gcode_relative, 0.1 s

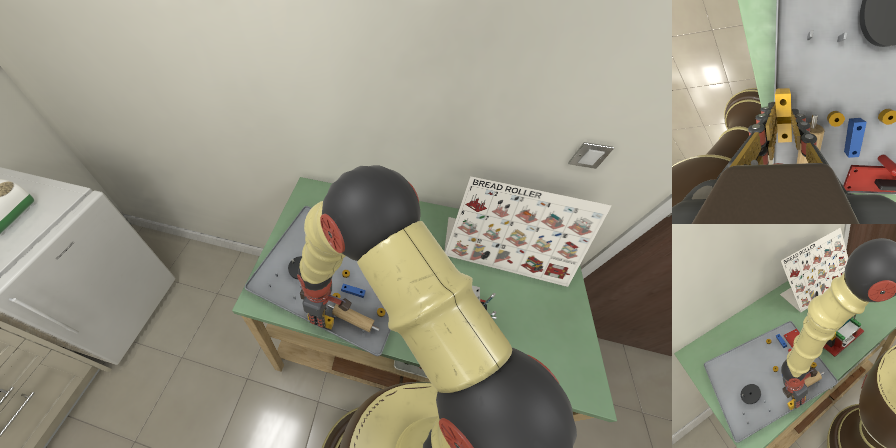R 416 212 46, 0 -1 -100, 91 -41 0, 21. Base. Camera 52 190 974, 62 -4 -79, -6 -100 0

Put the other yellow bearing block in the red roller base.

G91 G1 X0.0 Y0.0 Z7.0 A0.0 B0.0 C0.0 S0.3
